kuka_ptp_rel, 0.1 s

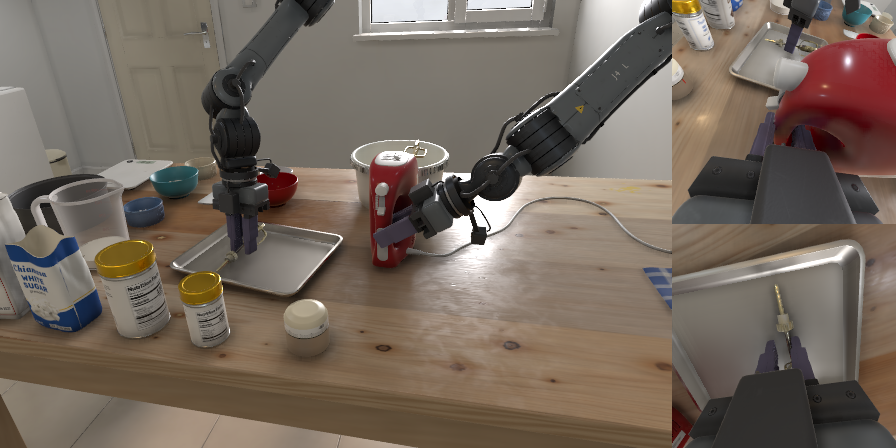R joints 25 39 -35 45 -48 -27 59, 466 -478 23, 13 0 -99, -1 -100 0, 22. L joints 33 -5 -76 38 -24 11 19, 424 -205 73, 12 -83 -55, -99 -15 1, 27. Torso joints 686. Base. Camera 1111 22 454, -81 -38 -45, -40 92 -5

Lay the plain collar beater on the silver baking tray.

R: PTP_REL {A1 -0.45, A2 0.65, A3 0.45, A4 1.61, A5 -0.76, A6 -0.53, A7 0.90}
L: GRIP(0.4)
